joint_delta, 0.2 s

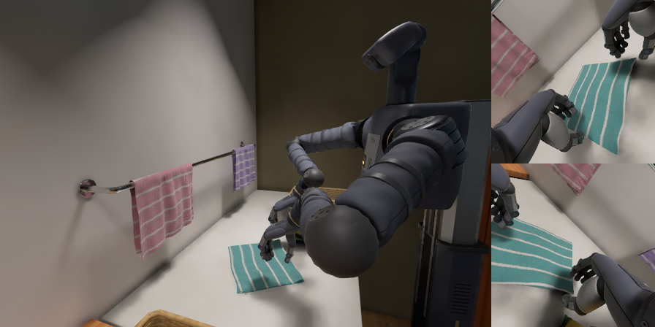R joints 77 34 -114 135 23 -88 111, 384 -85 81, 2 0 -100, 100 2 2, 36, tips 15 21 124, 21 72 125, 4 72 125, -12 73 122, -28 75 109. L joints 64 50 -100 137 19 -74 80, 384 113 82, 2 0 -100, -95 32 -2, 36, tips 15 -22 124, 21 -72 125, 4 -72 125, -12 -73 122, -28 -75 109. Torso joints 707. Base. Camera 327 802 492, 21 -96 -18, -98 -21 -3

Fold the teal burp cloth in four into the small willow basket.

R477456535492537419556503t500498500i500501500m500501500r500501500l500501500 L547537503455582622383503t501501500i500499500m500499500r500499500l500499500 B500500500
